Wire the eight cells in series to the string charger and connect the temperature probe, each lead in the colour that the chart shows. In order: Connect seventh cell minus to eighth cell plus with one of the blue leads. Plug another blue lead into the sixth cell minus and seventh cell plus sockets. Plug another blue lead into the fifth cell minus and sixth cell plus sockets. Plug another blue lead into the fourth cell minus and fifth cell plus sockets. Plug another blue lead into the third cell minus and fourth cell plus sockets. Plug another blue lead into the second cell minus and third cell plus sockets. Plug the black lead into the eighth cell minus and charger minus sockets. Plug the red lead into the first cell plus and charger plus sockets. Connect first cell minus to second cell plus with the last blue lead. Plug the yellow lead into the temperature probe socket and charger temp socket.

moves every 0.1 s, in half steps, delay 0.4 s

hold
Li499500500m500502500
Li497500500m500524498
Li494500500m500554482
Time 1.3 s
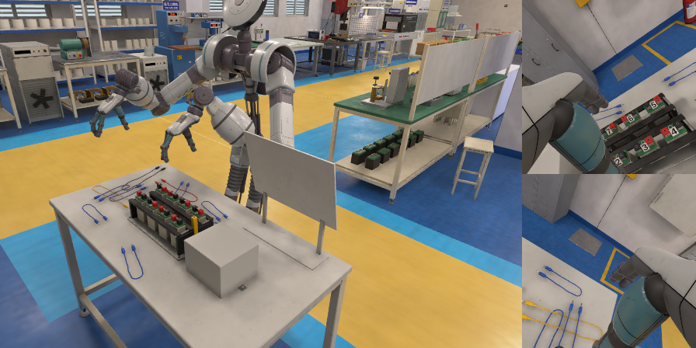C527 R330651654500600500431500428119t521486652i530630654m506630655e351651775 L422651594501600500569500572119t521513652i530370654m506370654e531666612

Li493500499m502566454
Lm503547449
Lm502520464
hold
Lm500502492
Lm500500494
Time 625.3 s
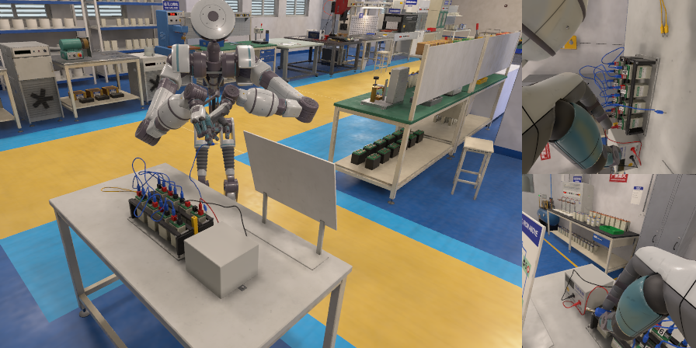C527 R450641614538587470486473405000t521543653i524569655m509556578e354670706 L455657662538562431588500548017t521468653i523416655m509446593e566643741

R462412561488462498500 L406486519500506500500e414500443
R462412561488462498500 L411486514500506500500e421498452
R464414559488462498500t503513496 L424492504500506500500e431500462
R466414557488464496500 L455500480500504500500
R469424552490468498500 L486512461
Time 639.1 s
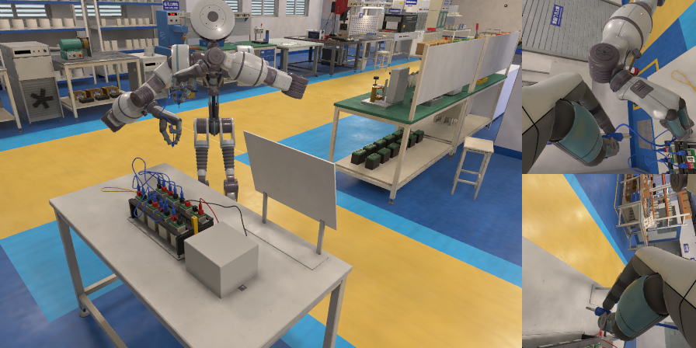C527 R404658645522574437595500532000t522541653i525569654m509555581e299665739 L411609650483573434598507483000t521457653i524430655m509445579e547604714

Rt500495500i499509500m500499508
Rt500497500i499507500m500499508
Rm499500506
hold
Rm500500503
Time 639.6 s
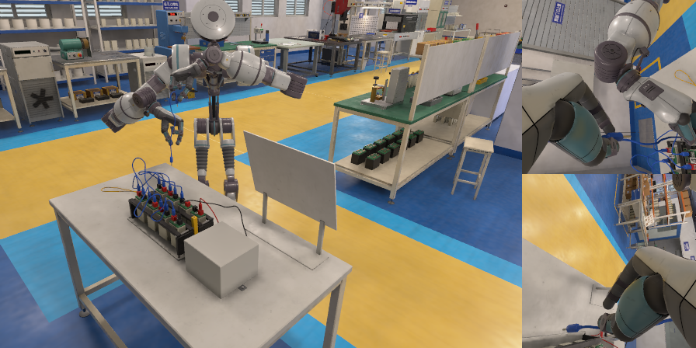C527 R405659646521574436595500531004t522539653i524573655m509554584e299666739 L409608649484573434598508484000t522456653i524429655m509445579e545603713

Rt500499500i500502500
R499498504496500497500t500496500i499505500
R496494512492500497500t500495500i499506500
R492488523487500496500
R491482533481500495500e475508551
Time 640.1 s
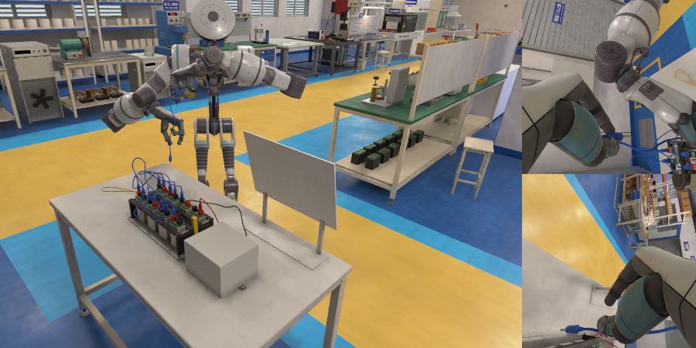C527 R405659646521574436595500531008t522537653i524578655m509554592e299666739 L409608649484573434598508484000t522456653i524429655m509445579e545603713

R487482544481500495500t500499500e472506558
R486482550487498496500e468500558
R487486542492498497500
R491490529
R496498513
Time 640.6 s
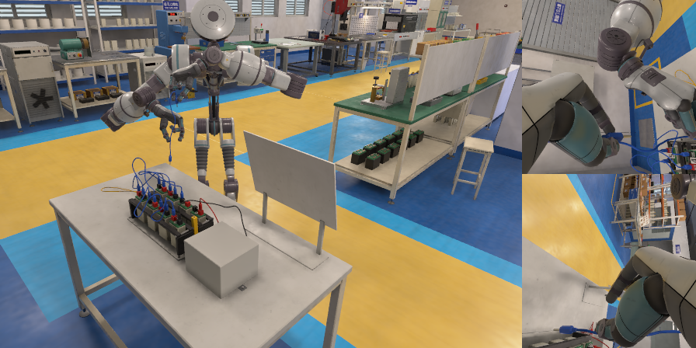C527 R404656650523566429595500531016t521532653i523584655m509554593e296667746 L409608649483573434598508484000t522456653i524429655m509445579e545603713

hold
hold
R500500500
hold
hold
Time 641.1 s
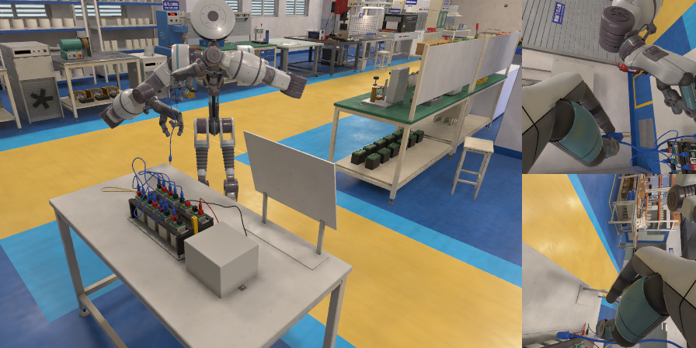C527 R401653659525562426595500532016t521532653i523584655m509554593e290666756 L409608649484573434598508484000t522456653i524429655m509445579e545603713

hold
hold
hold
hold
hold
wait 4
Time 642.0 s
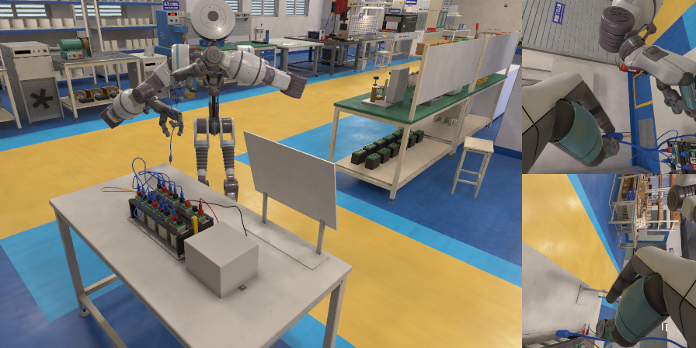C527 R401653659525562426595500532016t521532653i523584655m509554593e290666756 L409608649484573434598508484000t522456653i524429655m509445579e545603713

hold
hold
hold
hold
hold
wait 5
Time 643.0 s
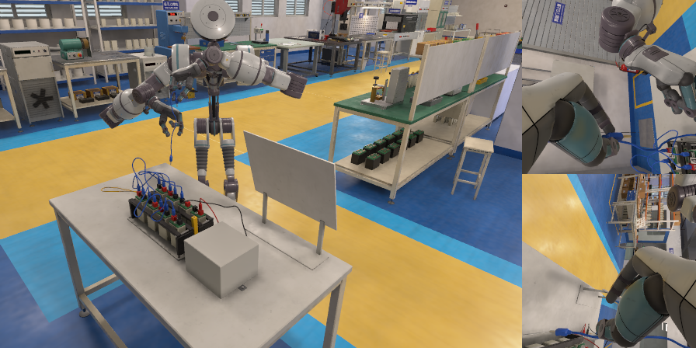C527 R401653659525562426595500532016t521532653i523584655m509554593e290666756 L409608649484573434598508484000t522456653i524429655m509445579e545603713

R502504500500508500500
R506510499502514500500
R514516500502524500500
R518520499502534500500
R522522500502540500500e548552494
R522522500502540500500e560562492
R520522499502540500500
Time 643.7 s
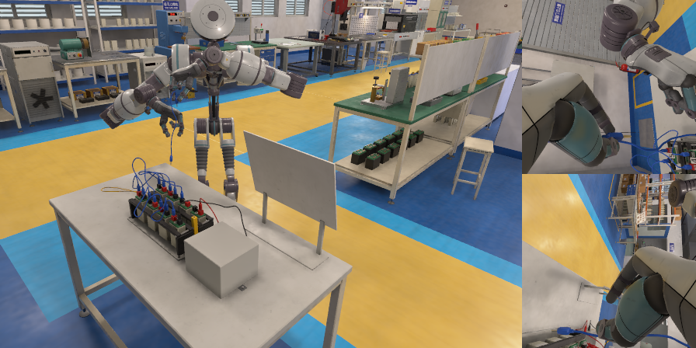C527 R401654659522562425596500528016t521532653i523584655m509554593e291667756 L409608649484573434598508484000t522456653i524429655m509445579e545603713

R520524499502540500500
R521524497502542500500
R523524498502542500500
R519524495502540500500
R514526488502536500500
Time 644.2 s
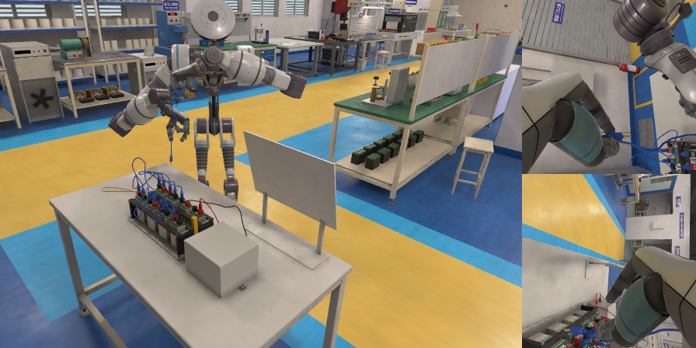C527 R405660658496564424600500494016t521532653i523584655m509554593e303679754 L409608649484573434598508484000t522456653i524429655m509445579e545603713

R501532472500526500500
R485540457500516502500
R474538449e503506507
R474530451500502500500e495500503
R479520458
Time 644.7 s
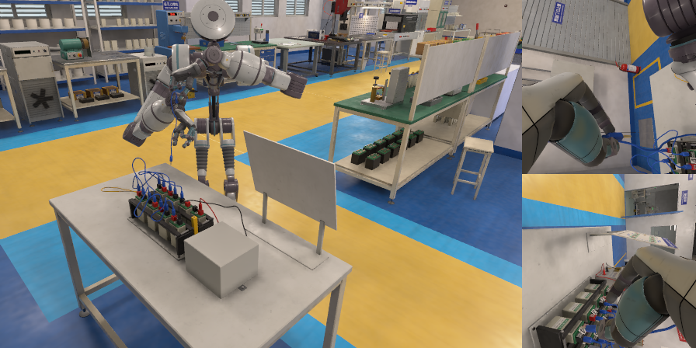C527 R409666657473566430593500463016t521532653i523584655m509554593e322692751 L409608649484573434598508484000t522456653i524429655m509445579e545603713

R482512465
R486510473
R491506482
R495504493
hold
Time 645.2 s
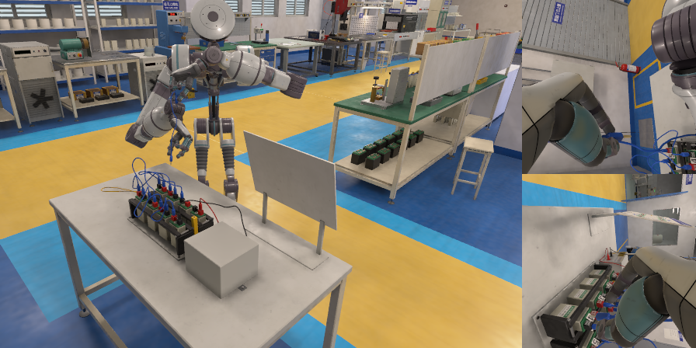C527 R404675645465566434589500454016t521532653i523584655m509554593e324694751 L409608649484573434598508484000t522456653i524429655m509445579e545603713

R500500500
hold
R500500500t500503500i500499500
R499500504
R499498506t500506499i500495499m500500498
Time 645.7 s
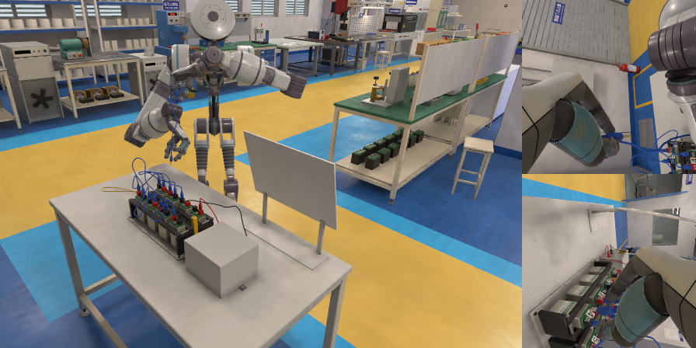C527 R402676641465566434589500454016t521532653i523584655m509554593e323693751 L409608649484573434598508484000t522456653i524429655m509445579e545603713

Rt500502500i500498500m500501500
Rt500504500i500496500
hold
Rt500504500i501496500
Rt500504500i501496500
Rt500504500
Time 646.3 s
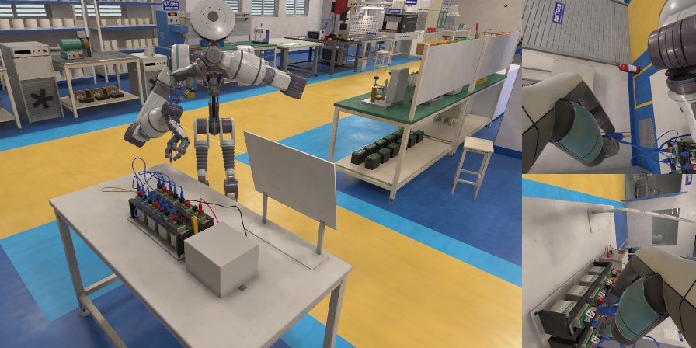C527 R402676642465566433589500454010t522537653i523581654m509554592e322693752 L409608649484573434598508484000t522456653i524429655m509445579e545603713

Rt500504500i500496500
Rt500504500i500496500
Rt499504500i500496500
Rt500502499i500499499
Rt501506498i501494498m500499498
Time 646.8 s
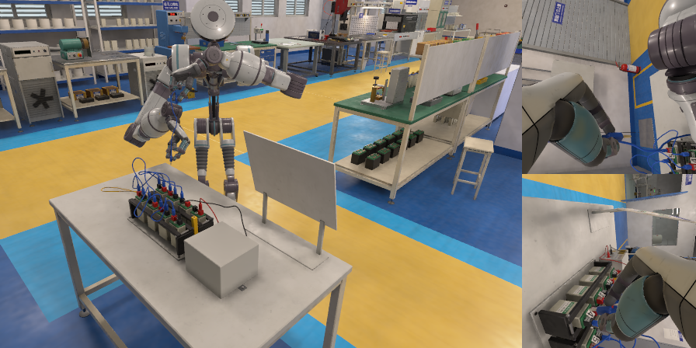C527 R402676642465566434589500454004t522541653i524576655m509555592e322693751 L409608649484573434598508484000t522456653i524429655m509445579e545603713

Rt502511496i502490496m500499496
Rt501512496i502488496
Rm500500496
Rm500500496
Rm500500496
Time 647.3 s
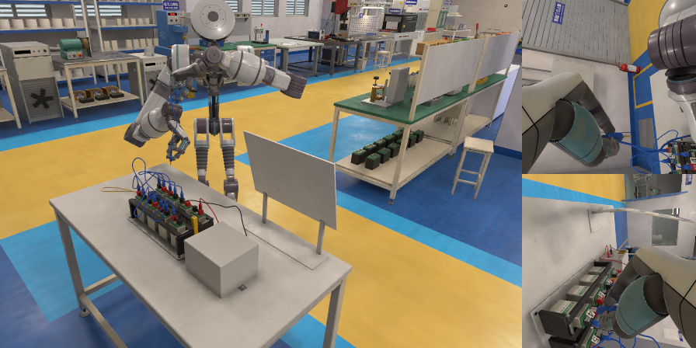C527 R402676642465566434589500454000t522545653i524574654m509555592e322693751 L409608649484573434598508484000t522456653i524429655m509445579e545603713

Rm500500496
hold
R500498500m500500496 L500500498
R502490498500502500500 L504500487500498500500
R503476494500504500500 L511498469500496500500
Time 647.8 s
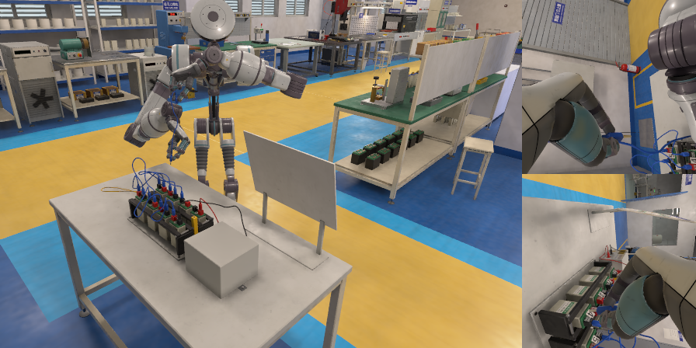C527 R402676642465566433589500454000t521546653i524573654m509554586e322693751 L409608649484573434598508484000t522456653i524429655m509445579e545603713

R502456488500506498500t502511497m500501498 L524498443500494500500
R503438482503508496500 L534498416500492500500e496496497
R504426478503510496500 L539498401500492500500e494494497
R506420479503510496500 L540498395498490500500
R504418478501510496500 L540498393498490500500
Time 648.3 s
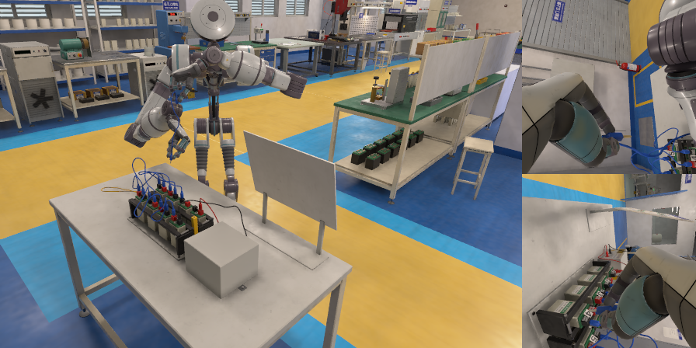C527 R402674641465566434588500453000t521546653i524573654m509554581e323692750 L410608647484573434599508486000t522456653i524429655m509445579e545603713

R503418480501510496500 L542500393498490500500
R503418480503510496500 L542498393498490500500e476496486
R506418479503512496500 L542500395498488500500e472492485
R506418479503512496500 L539506397498488500500e468496485
R506418479500510498500 L536516407498490502500e468502485
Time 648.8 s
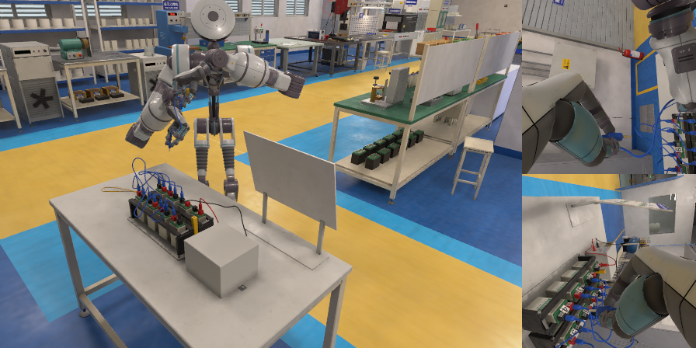C527 R403657637462568438584498447000t522546653i524573654m509555579e331687734 L419607624489573433599508492000t522456653i524429655m509445579e542602711

R504424476500510498500 L529542424498490502500
R505432468501510496500 L521568445496488499500
R508450455501510496500 L515594460498488500500
R510470439501510496500 L511606469498488500500e497548504
R512486425501510496500 L509612473498490500500e497550504
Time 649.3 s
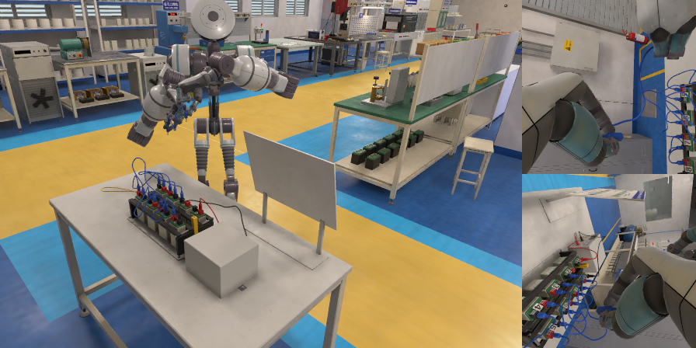C527 R404633631458571443578496438000t522546653i524573654m509555579e341676716 L431609595495573432600508502000t522456653i524429655m509445579e534602707

R511496419501510496500 L509612473498490500500e495550505
R514502417501510496500 L509616473498490500500e489554504
R514498415499510496500 L509610473498490500500e487552504
R514500415499510496500 L508610475498490500500e483552503
R514504417499510496500 L509608473498490500500e477550502
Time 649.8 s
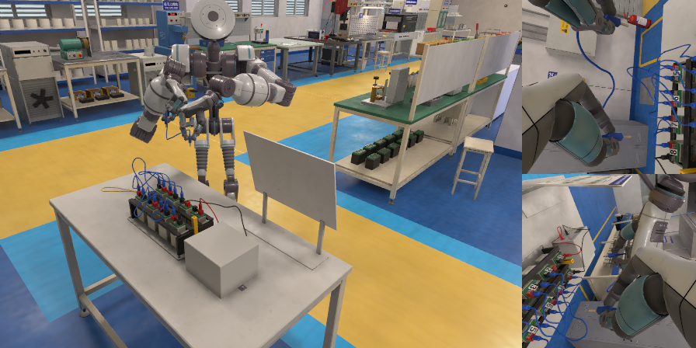C527 R406622618455573448572495431000t522546653i524573654m509555579e350666704 L436632584502573431599508511000t522456653i524429655m509445579e531612707

R513508421499508496500 L509594467498490500500e469542501
R512524427498508498500 L508584461500492500500e462534496
R508542437498510498500 L507572457500492500500e457526493
R509558443501510496500 L505560456498494500500
R507558448499508496500 L506544464498496500500
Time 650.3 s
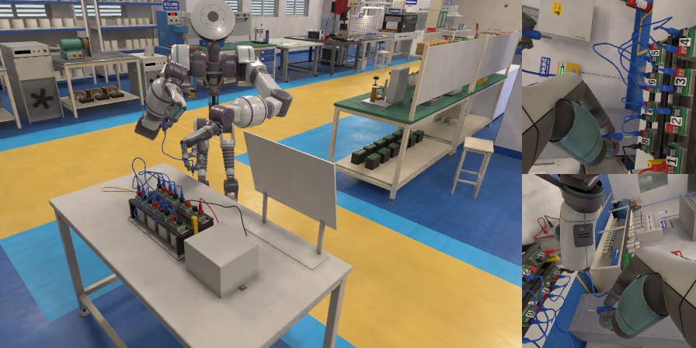C527 R409622596453575454564494424000t522546653i524573654m509555579e360659697 L438662577508572431598508520000t522456653i524429655m509445579e527626707

R508558455499508496500 L504532474
R507546469 L502520486
R503528480498502500500 L501512492
R501514492
hold
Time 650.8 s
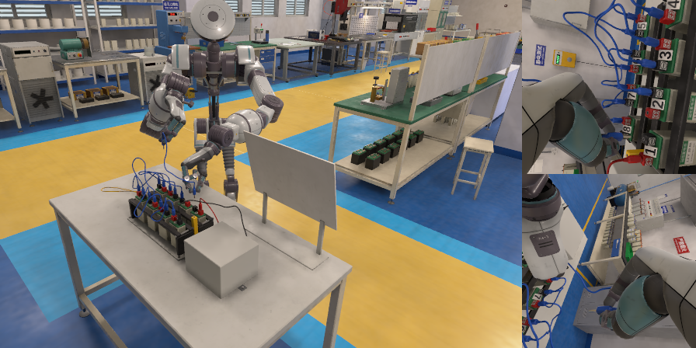C527 R412631581451577459557493418000t522546653i524573654m509555579e367657694 L440678567512572432596508525000t522456653i524429655m509445579e516633706

R500502500
hold
hold
hold
L500502500
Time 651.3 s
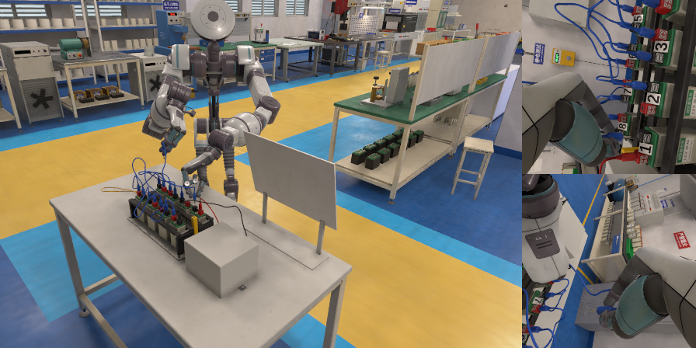C527 R413639575451578461555492417000t522546653i524573654m509555579e369658695 L441683564512572432596508526000t522456653i524429655m509445579e513634705

L500506500
L502510502502498500500
Rt503511496m500501499 L502512502
L502510502502500500500
L500508502
L498504498
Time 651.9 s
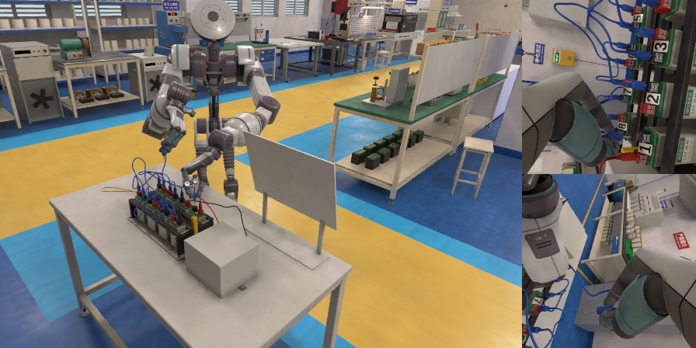C527 R413640575451578460555492417000t522546653i524573654m509555579e369658695 L441683564512572432596508526000t522456653i524429655m509445579e512634705

L499504496
L499506496
L499506496
L501506496
L500506498
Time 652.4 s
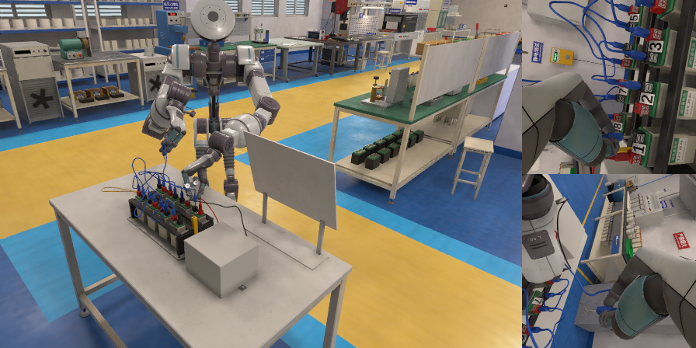C527 R413640575451578460555492417000t522546652i524573654m509556578e369658695 L441686565513573433596508526000t522456653i524429655m509445579e512635705

L500506500
L500506502
hold
hold
hold
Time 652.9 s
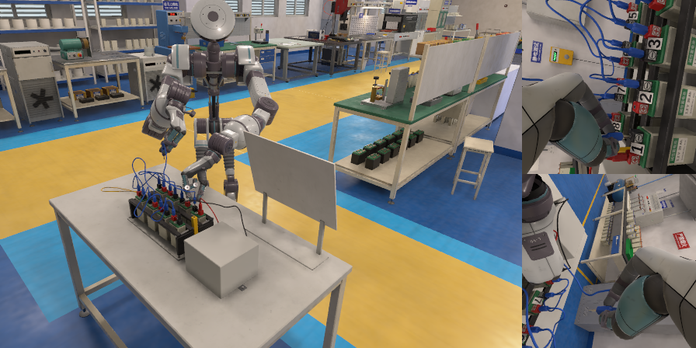C527 R413640575451578460555492417000t522546652i524573654m509556578e369658695 L441687564513573433596507526000t522456653i524429655m509445579e510636705

L502506500t503480493i503518493
L504510503498500500500t505472489i505526489
L505516505496500499500i505527488
L508522503t505472489
L508526501
L508526501i505528488
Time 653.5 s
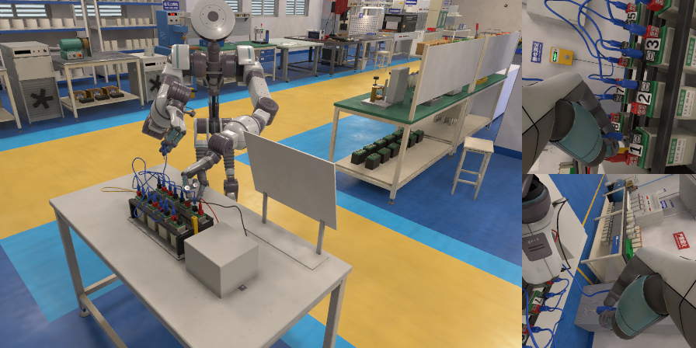C527 R413640575451578460555492417000t522546652i524573654m509556578e369658695 L441688564513573433596508526000t522456653i524429655m509445579e510636705

L508528501
L510528500
hold
hold
L508516499t508475490
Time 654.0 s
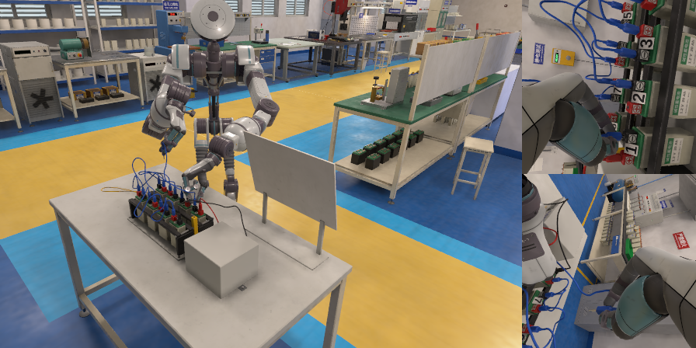C527 R412639575451578460555492417000t522546652i524573654m509556578e369658695 L441690565512571431596509526000t521454652i524429655m509445579e511638706

hold
L508514499
L504508499
L502500498t507481493i504522491
L502498500t502493498i501508498
L502500500t499500500i500499500
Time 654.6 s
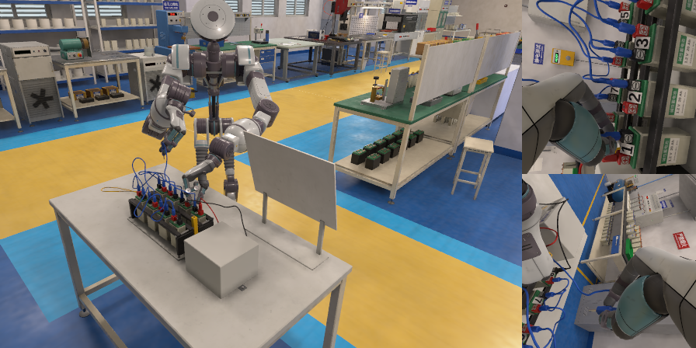C527 R412639575451578460555492417000t522546652i524573654m509556578e369658695 L441691565512571431596509526000t519453652i524428655m509445579e511639707

Lt499500500
Lt500501500
Li500500499
Lt500503499i500498499
Lt500506500i499495499m500500502
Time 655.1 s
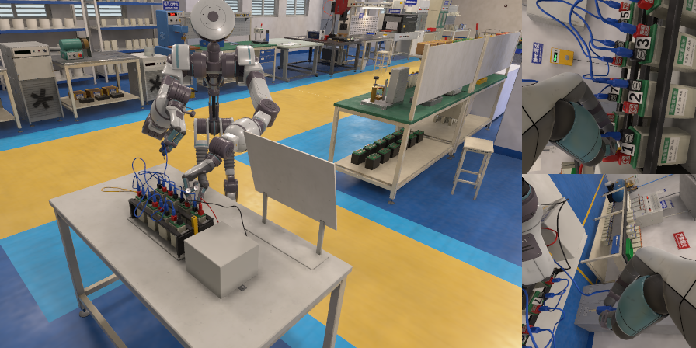C527 R413640575451578460555492417000t522546652i524573654m509556578e369658695 L441691565513572431596508526000t519455652i524426656m509445579e512639706

Lt501506501m500500505
Lt502504501i500498500m500501505
Lm500501509
L499498504m500499506e508492499
L498496512m500499505
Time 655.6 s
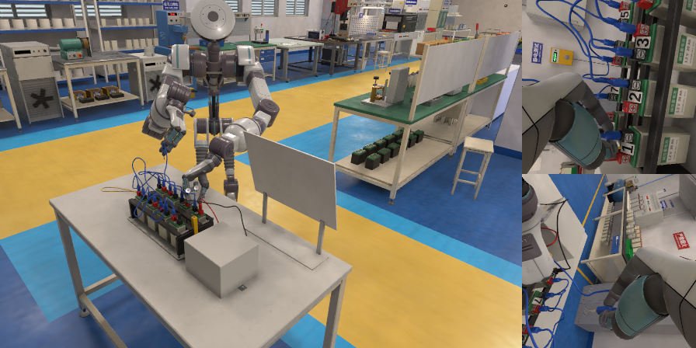C527 R413639575451578460555492417000t522546652i524573654m509556578e369658695 L441691565513572431596508526005t519459652i523422654m509445580e511639706

L496490524m500500503
L492486537m500500502
L494468548m500500502
L495452554
L509438558
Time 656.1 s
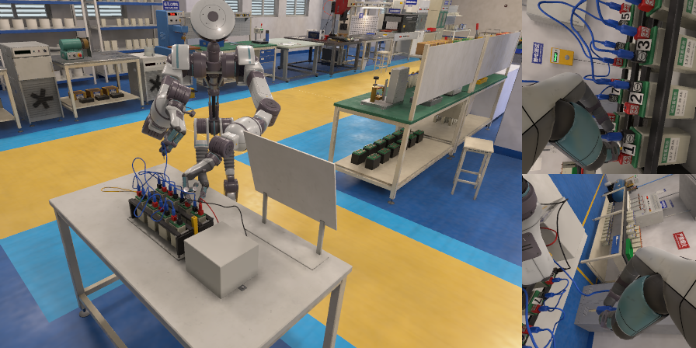C527 R413639575451578460555492417000t522546652i524573654m509556578e369658695 L441690567513572431596508526008t521462653i524421655m509445590e513637707

L525432559
L548432555
L565436551
L575438549e583468536
L575438549e581464538
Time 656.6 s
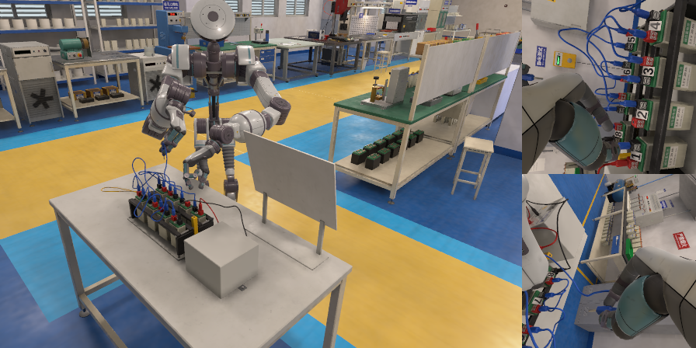C527 R413640575451578460555492417000t522546652i524573654m509556578e369658695 L441679580513571431596508526008t521462653i524421655m509445592e527637711

L575436549
R502504500 L573440551
R510510502500502500500 L575438549
R522522504 L575438549
R543544507 L575438549
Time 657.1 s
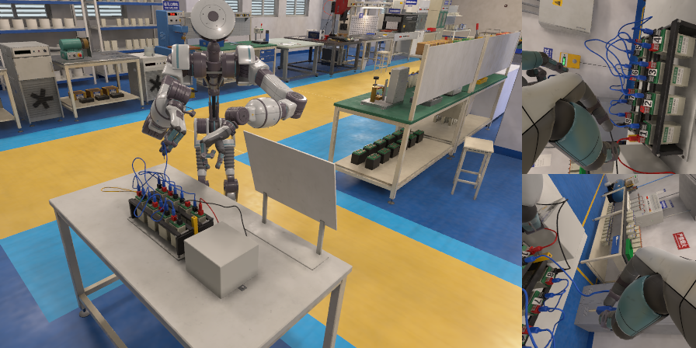C527 R413639575451578460555492417000t522546652i524573654m509556578e369658695 L458662593513571431596508526008t521462653i524421655m509445592e548630720

R563560510 L575438547
R575572512e516520511 L575438549e558460552
R579578513e509514508 L575438549
R575580512e501504504 L571438546
R569580509498500498500e511510506 L564446543
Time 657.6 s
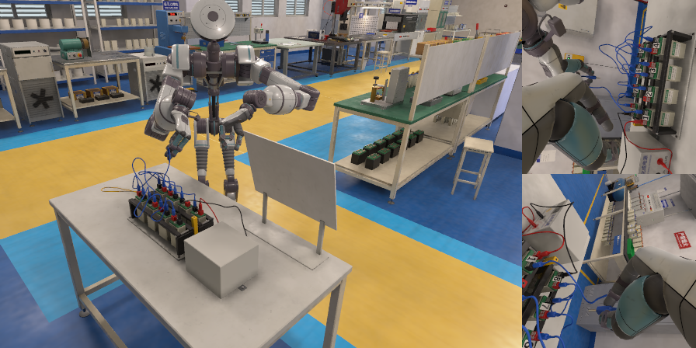C527 R419646576451578461554492416000t522546652i524573654m509556578e372660696 L477646606513571431596508526008t521462653i524421655m509445592e566623733

R543570499e513514510 L550456531
R518570491500500498500e510520512 L531474519
R489560480 L515488507
R472556473 L504496501500500498500
R469546477
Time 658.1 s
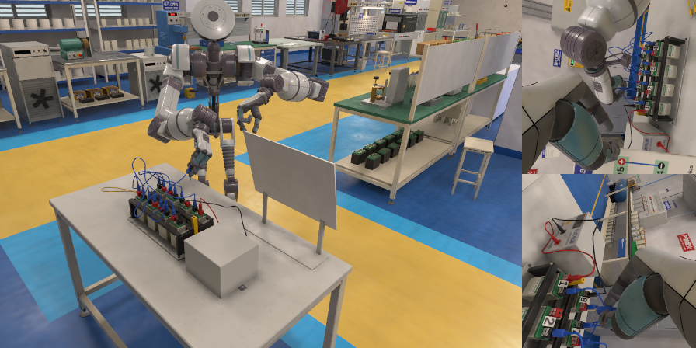C527 R437664579450577461554491416000t522546652i524573654m509556578e375664698 L494632617513571431596508526008t521462653i524421655m509445592e580614747

R478534484
R489522492
R495510495
hold
hold
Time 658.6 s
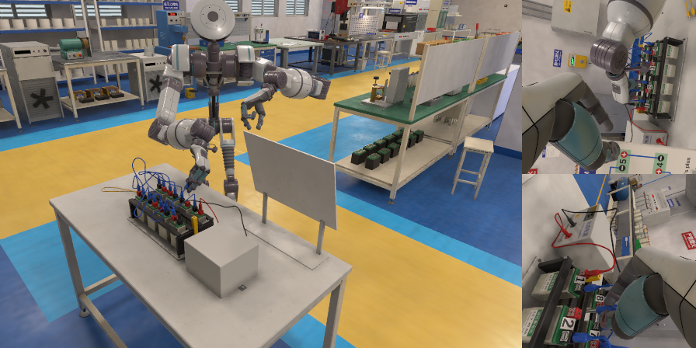C527 R434681574451578461553491416000t522546652i524573654m509556578e375667700 L498628620513571431596507526008t521462653i524421655m509445592e583613750

hold
hold
hold
R502504502
R502510502502500502500
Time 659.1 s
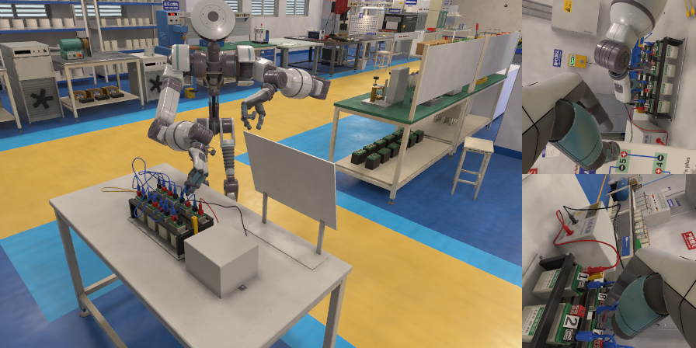C527 R433683573451578461553491416000t522546652i524573654m509556578e375668701 L498628620513571431596508526008t521462653i524421655m509445592e583613750

R502512502
R502510500502500502500
R500508500
R498506498
R497506495
R497506493
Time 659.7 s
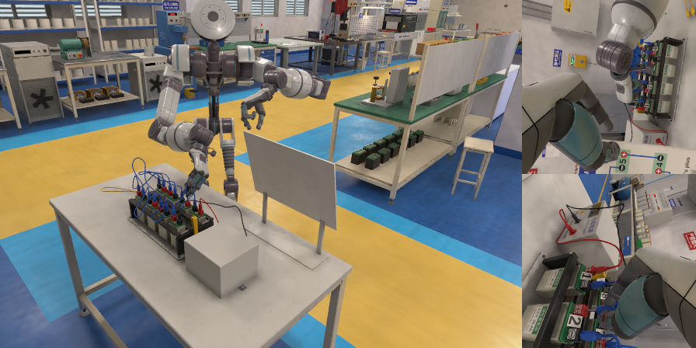C527 R434684573450578461554492416000t522546652i524573654m509556578e375668701 L498628620513571431596507526008t521462653i524421655m509445592e583613750

R499506496t501510497
R500506500
R500508502
R500508500
hold
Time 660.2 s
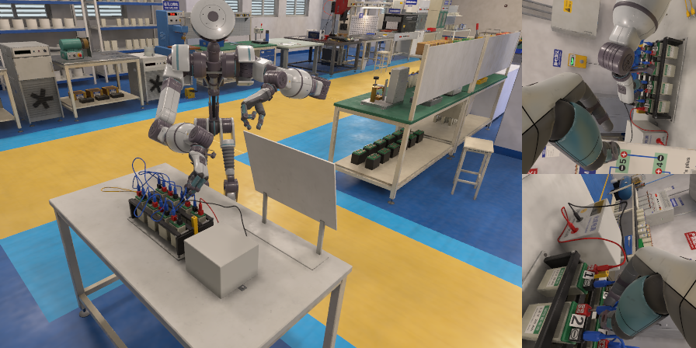C527 R433686573450578462554493416000t522546652i524573654m509556578e375668701 L498628620513571431596507526008t521462653i524421655m509445592e583613750

hold
hold
R500508502t504518494i503482493m500499501
R499510504498500502500t505526490i505473489
R499516506496500501500t505527489
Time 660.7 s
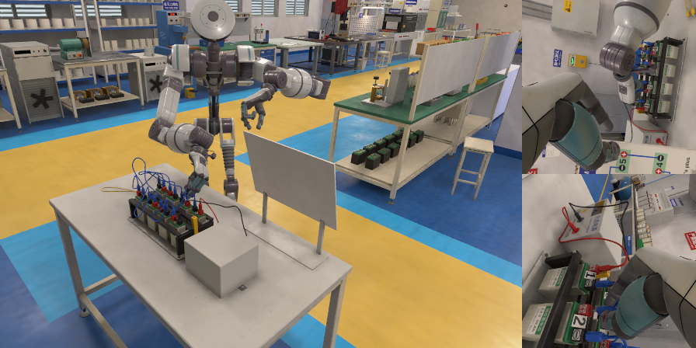C527 R433687573450578461554493416000t521546652i524573654m509556578e375669701 L498628620513571431596508526008t521462653i524421655m509445592e583613750

R499522508
R497524506i505473488
R497524504
R495528505
R495528503
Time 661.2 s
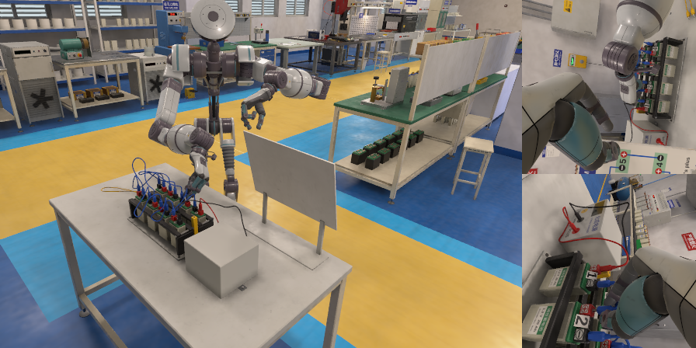C527 R434688574450576460554491416000t521547652i524573654m509555579e375670702 L498628620513571431596508526008t521462653i524421655m509445592e583613750

R495526503t505524490m500501499
hold
R496524501
hold
hold
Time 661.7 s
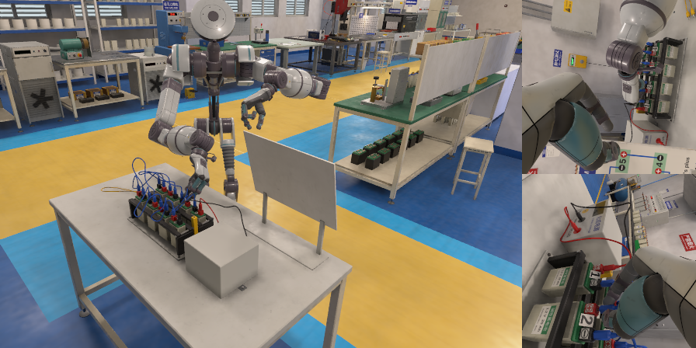C527 R434690574450576458554490416000t519549651i526574655m509555579e374672704 L498628620513571431596508526008t521462653i524421655m509445592e583613750

R498510502
R500500500t506518494i502478492
R502500500t502506498i500492498
R500500500t499500500i500501500
hold
